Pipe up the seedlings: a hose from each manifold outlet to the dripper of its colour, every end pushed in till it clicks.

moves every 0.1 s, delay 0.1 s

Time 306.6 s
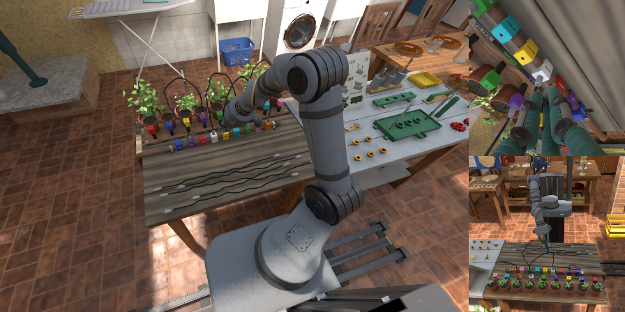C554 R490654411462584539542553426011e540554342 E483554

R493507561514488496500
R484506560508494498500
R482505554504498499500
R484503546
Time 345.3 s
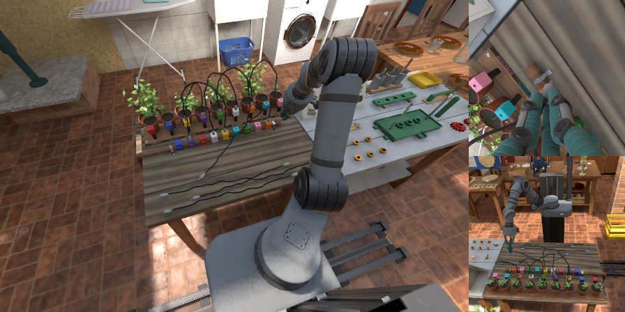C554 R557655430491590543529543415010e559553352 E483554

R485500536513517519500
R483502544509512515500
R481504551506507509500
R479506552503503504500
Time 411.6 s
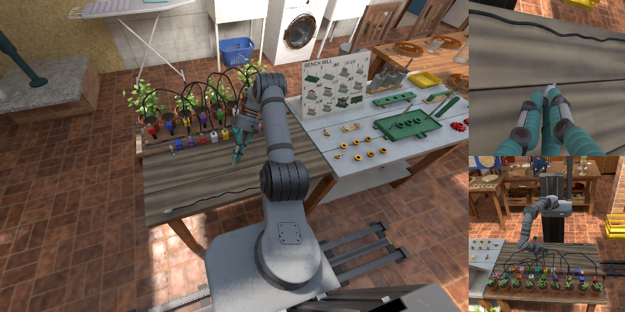C554 R502678385477579443457439433010e524582382 E483554

R512476512516491478500
R514480513516490478500
R516483514516491478500
R516487516516491478500
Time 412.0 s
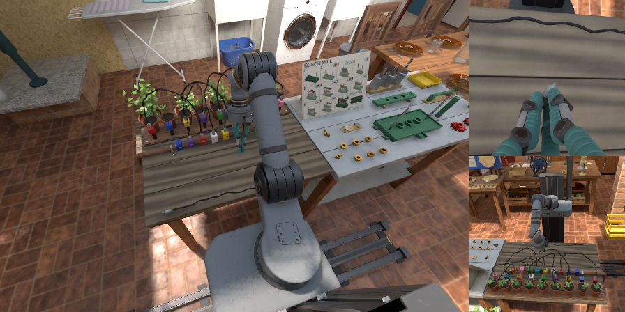C554 R508669390511592463452473416010e512566371 E483554

R517490517516491478500
R518492517516491478500
R518493518516491478500
R518495519517491478500
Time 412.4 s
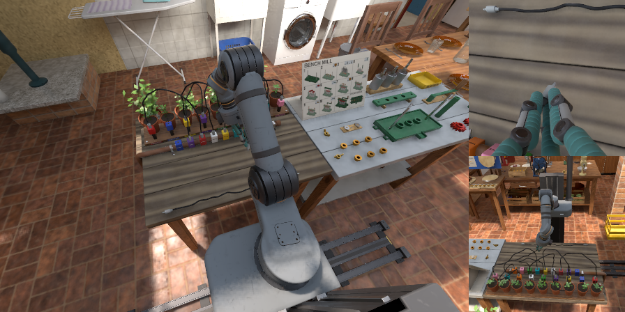C554 R515666397543589489461508408010e502562364 E483554

R518497519517491478500
R518497520517491480500
R517498522517490484500
R517498524516488498500
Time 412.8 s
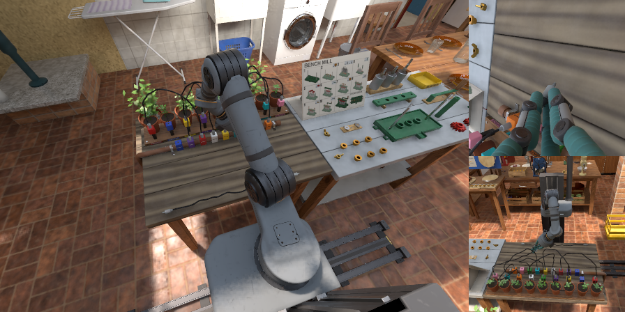C554 R523665405566573517479539410010e493564362 E483554

R517499524514485512500
R518499524512484520500
R516501526511484522500
R512504530511485521500
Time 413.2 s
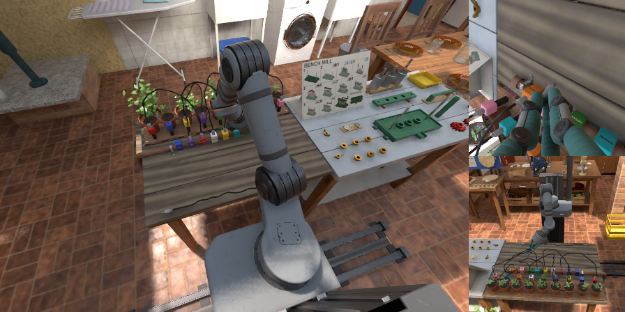C554 R529664417541579545489553416010e512554358 E483554

R508505532510485520500
R505506534509486518500
R501507535507489515500
R497507531505494508500
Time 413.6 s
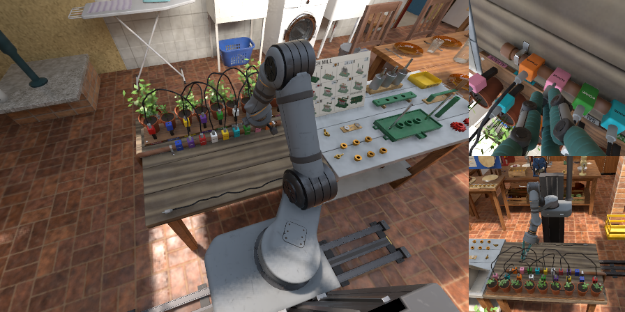C554 R531667430511579560489561421010e533558358 E483554

R495505526502497503500
R496502517
R500500507501500500500
hold
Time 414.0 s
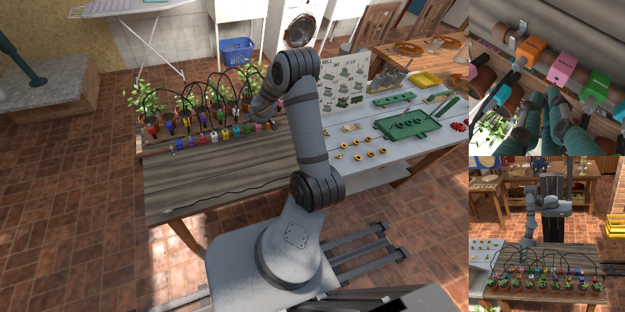C554 R530669437507579561490562422010e535561361 E483554

hold
hold
hold
hold
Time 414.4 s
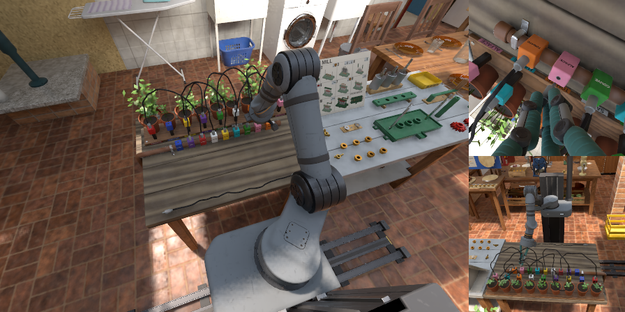C554 R530669437507578562490562422010e535561361 E483554

hold
hold
hold
hold
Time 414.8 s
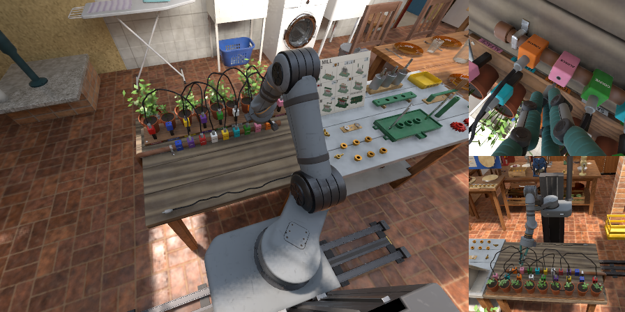C554 R531669437507578562490562422010e535561361 E483554

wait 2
R500505499
R500509499
R499509501
R499507503
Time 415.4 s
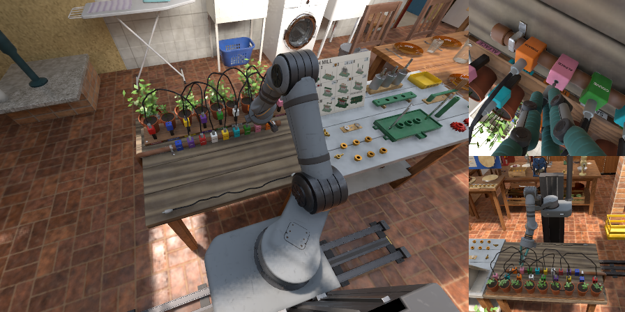C554 R530671437507578562490562422010e535564362 E483554

R499506502
R500505500
R500505499
hold
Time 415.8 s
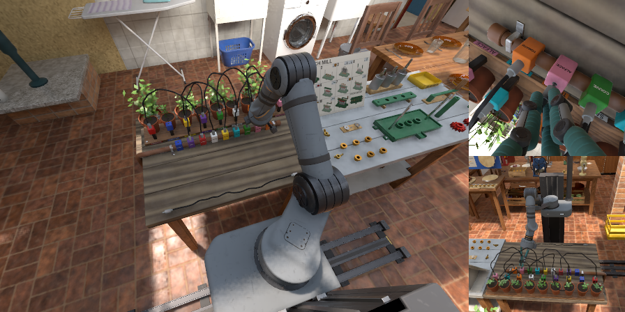C554 R530673438507578562490563423010e535565363 E483554

hold
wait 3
R500508499
R500511499
R500514498
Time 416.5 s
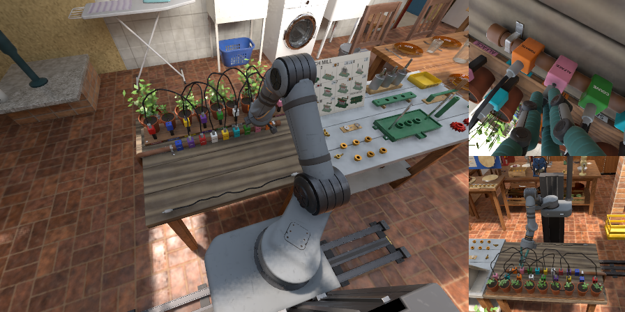C554 R530673438507577563490563423010e535566364 E483554

R501515498
R501519498
R501522498
R501525498
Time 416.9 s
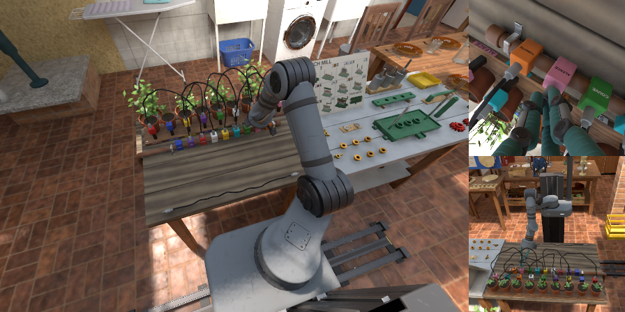C553 R530675439507576565489565425010e535568364 E483554

R501524497
R501525497
R501524497
R501514498
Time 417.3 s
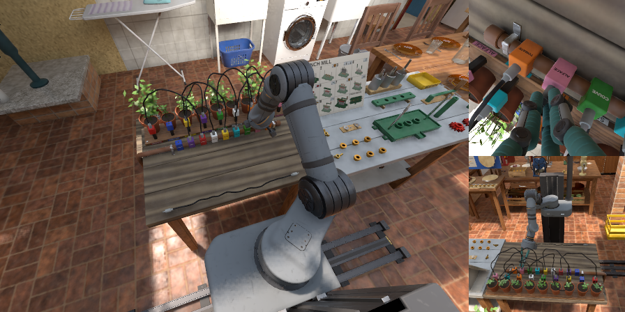C553 R530675439507575566489567426010e535569365 E483554

R500504499
R500502500
hold
R500502499
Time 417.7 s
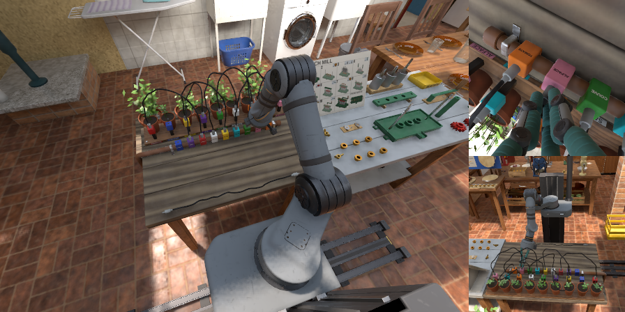C554 R530675438507578562490563423010e535567363 E483554

hold
hold
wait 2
R500500500499500500517
R500499500
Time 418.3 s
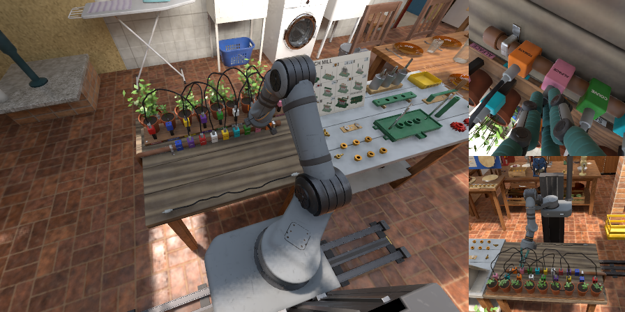C554 R530675438507578562490562423010e535566363 E483554

R500497499500500500500
R500495497
R499488491
R497480483
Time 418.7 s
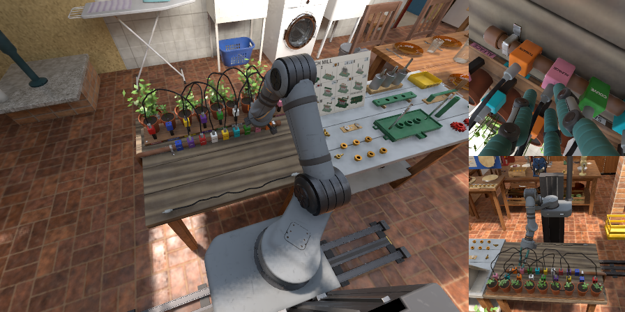C554 R530673436507578562490562422027e535564361 E483554

R494469474501502499500
R491462466501506497500
R483462459503513493500
R476466454504519490500
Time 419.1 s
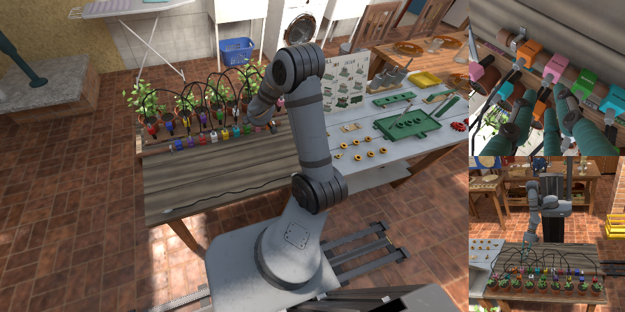C554 R527659425513577563486564424027e528550349 E483554

R470474451505524487500
R467481450503525488494
R465487450495520498500
R463491451486514510500
